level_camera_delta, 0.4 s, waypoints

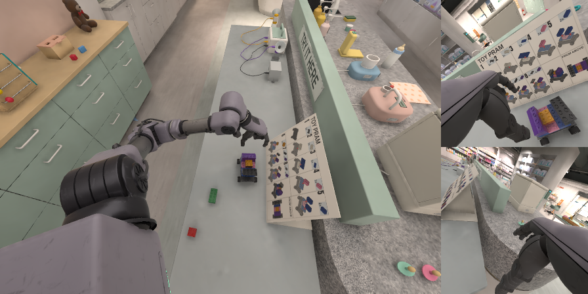R 345 578 -256, 1 96 26, 76 -18 63, 96, tips 15 -12 123, 26 105 124, 5 106 125, -16 106 122, -40 102 103. L 140 564 382, 0 100 -4, -100 -1 -8, 51, tips 15 -1 124, 25 -92 126, 5 -44 74, -11 -40 66, -27 -37 59. Base. Head 68 57. Camera 770, 0 84 54, 100 0 0

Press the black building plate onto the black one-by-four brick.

done
